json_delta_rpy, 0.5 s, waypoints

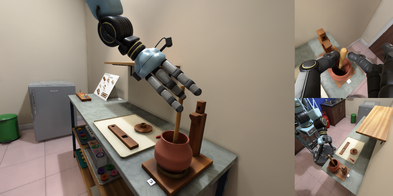R 622 -289 302, 49 -59 -64, -74 -67 5, 19, tips 0 -22 175, 30 102 174, 0 20 178, -30 106 171. Camera 246 -513 377, 70 68 -23, 71 -70 7

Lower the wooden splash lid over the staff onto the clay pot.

{"arm": {"position": {"x": -10.8, "y": 13.1, "z": 14.9}, "grip": 0.22, "thumb": {"thumb_x": 0.0, "thumb_y": -8.0, "thumb_z": 0.0}, "index": {"index_x": 0.0, "index_y": 21.4, "index_z": -15.8}, "middle": {"middle_x": 0.0, "middle_y": 7.0, "middle_z": 0.0}, "ring": {"ring_x": 0.0, "ring_y": 17.7, "ring_z": -13.2}}}
